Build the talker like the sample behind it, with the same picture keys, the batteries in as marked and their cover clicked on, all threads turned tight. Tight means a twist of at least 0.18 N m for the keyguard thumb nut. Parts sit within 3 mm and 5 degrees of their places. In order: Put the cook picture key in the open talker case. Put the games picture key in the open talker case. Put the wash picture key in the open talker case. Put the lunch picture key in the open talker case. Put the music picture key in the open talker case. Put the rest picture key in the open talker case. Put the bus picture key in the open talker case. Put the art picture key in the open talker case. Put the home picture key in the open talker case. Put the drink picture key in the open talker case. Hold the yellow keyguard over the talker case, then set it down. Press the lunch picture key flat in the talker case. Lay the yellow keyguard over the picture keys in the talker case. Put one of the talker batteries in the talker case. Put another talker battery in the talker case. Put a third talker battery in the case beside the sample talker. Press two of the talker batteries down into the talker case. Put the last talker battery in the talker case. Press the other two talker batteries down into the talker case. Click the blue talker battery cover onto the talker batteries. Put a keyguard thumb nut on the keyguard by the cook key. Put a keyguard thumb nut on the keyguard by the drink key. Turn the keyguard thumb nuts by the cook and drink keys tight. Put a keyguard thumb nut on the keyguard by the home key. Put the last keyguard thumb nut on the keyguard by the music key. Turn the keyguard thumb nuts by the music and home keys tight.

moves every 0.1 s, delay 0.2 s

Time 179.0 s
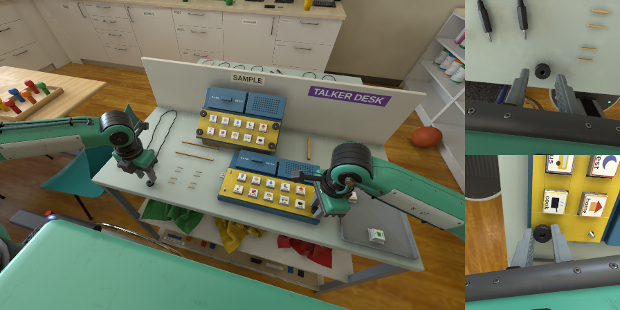C550 R557632306501600500503500600025e637595263 L425634336500600500594500467038e346559292

L501517498
L500515499
L500509499
L500503499501500500471
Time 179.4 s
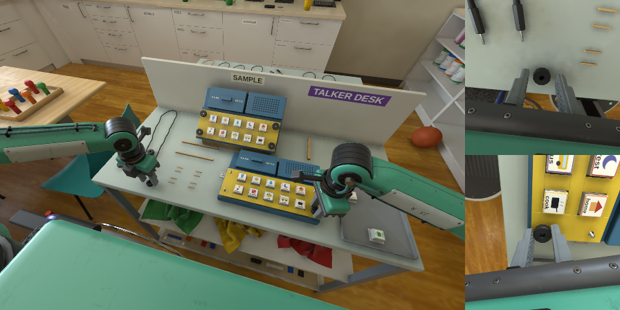C550 R557632306501600500503500600025e637595263 L425641336500600500594500467038e347560293

hold
hold
hold
L500497500
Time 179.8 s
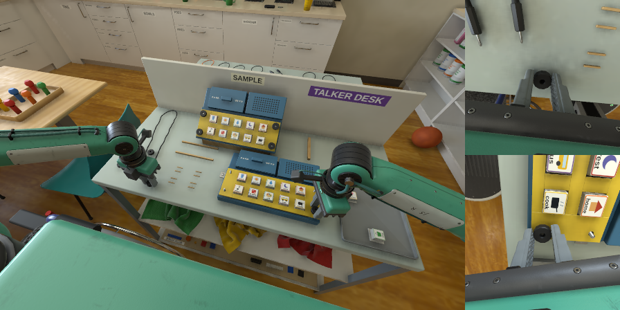C550 R557632306501600500503500600025e637595263 L425642336500600500594500467024e347560293

L501486500
L504474500500499500500
L512469500499494500500
L522470501499488500500e510493520
L535480503500479501500e519494536
